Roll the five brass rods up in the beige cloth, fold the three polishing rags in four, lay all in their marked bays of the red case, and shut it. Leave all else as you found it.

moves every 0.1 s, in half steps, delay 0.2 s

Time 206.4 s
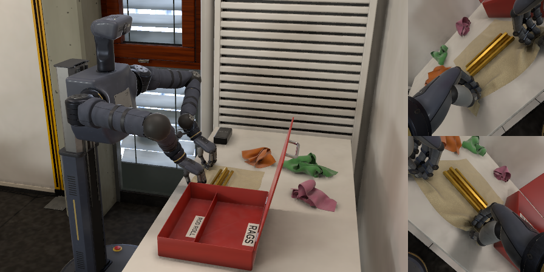C522 R489732686499600500600501496012t516534624i521560625m504561625r488557622l472558609e459641619 L502732732502600498411503545000t515458623i521446625m503449624r488452621l472451609e485657821

Rt501509497r500498500l500499500
Rt501502500i500497500m500498500
Rt500499501i500498500m500499500r500498500l500498500
Rt500498501i500499500l500498500
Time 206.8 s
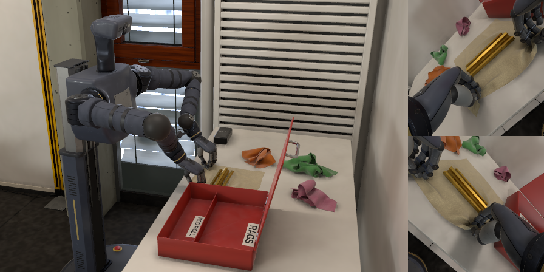C522 R489732686499600500600501496000t516543621i520557624m504557624r488556622l472558609e459641619 L502732732502600498411503545000t515458623i521446625m503449624r488452621l472451609e485657821

Rt500497501r500498500l500498500
Rt500497501i500501500
Rt500497501
Rt500497501m500500501
Rt500497501
Rt500499500
Rt500507498i500497499m500499499
Rt501515495i500493498m500497499
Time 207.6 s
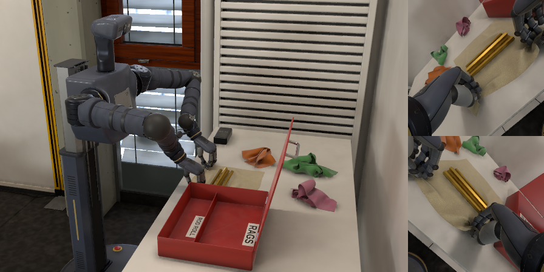C522 R489732686499600500600501496004t515537623i521557624m504556625r488553622l472555609e459641619 L502732732502600498411503545000t515458623i521446625m503449624r488452621l472451609e485657821

Rt502518493i500491497m500496498
Rl500499500
Ri499491497m500496499r500499500
hold
Rl500499500
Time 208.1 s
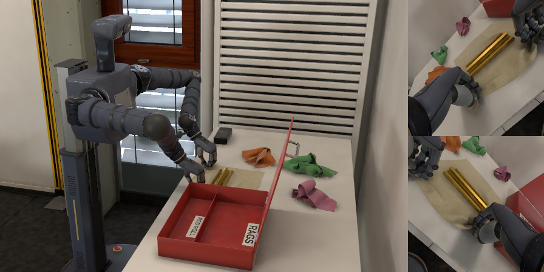C522 R489732686499600500600501496000t515543622i521556624m504554624r488553622l472555609e459641619 L502732732502600498411503545000t515458623i521446625m503449624r488452621l472451609e485657821

Rt502514495i500490497m501496499r500499500
Rl500499500
Rr500499500
Rt502515494i499489496m500495498r500498500l500498500
hold
R500502500 L500502500
R500498500t502516493 L502500499
R503494501499500503500 L503494498501500502500
R504490500500500504500i499488496 L503490498
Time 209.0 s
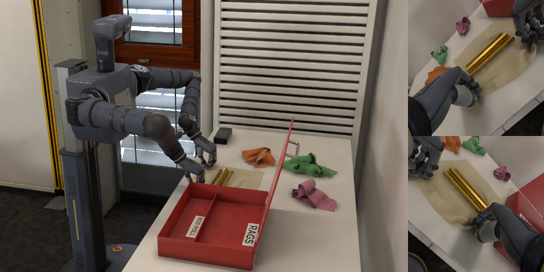C522 R489732686499600500600501496000t515543623i521555625m504553625r488550622l472552609e459641619 L502732732502600499411502545000t515457623i521446625m503449624r488452621l472451609e485657821

R506486499 L504486500501500502500
R508484498499500503500 L504486500
R509486500500500504500r500499500l500499500 L506486499501500502500
R509486500500500504500m501495498 L508486498
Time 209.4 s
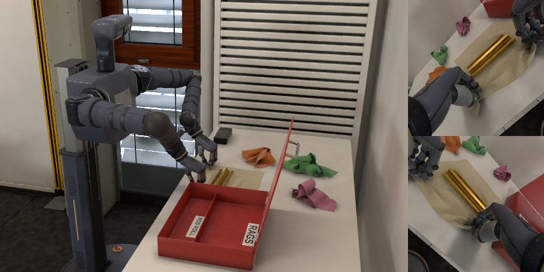C522 R490730686497600500600503496000t515544623i522555626m504553625r488550622l472552609e459639618 L503730732501600499410501544000t515457623i521446625m503449624r488452621l472451609e485656821

R510486497500500504500 L510486497502500503500
R510486497500500504500 L510486497503500505500
R511486496500500504500 L511484496
R514486497500500504500 L513486495502500503500
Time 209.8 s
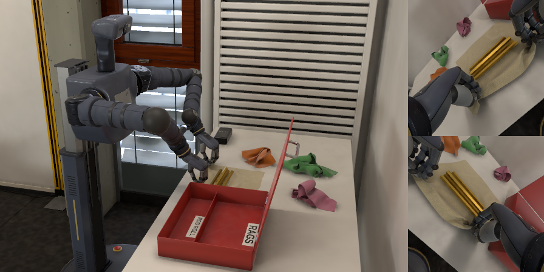C522 R492727686493600500600507496000t515543623i522555626m505553625r488549622l472551609e459635618 L505727732499600500410498545000t515457623i521446625m503449624r488452621l472451609e486654821

R514486497 L511488496502502503500
R510490497499500503500 L508492498502500503500
L504494500
L502498499500500500500
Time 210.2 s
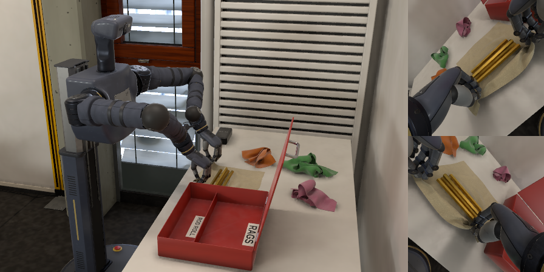C522 R495724685491600500599509496000t515543623i522555626m505553625r488549622l472551609e459632618 L507724731496600502411495545000t515457623i521446625m503449624r488452621l472451609e487652820

hold
hold
R503494498500500504500 L504494500502500503500
R510486497500500509500 L511486499504500507500
R518480495501500513500 L517480497507500512500
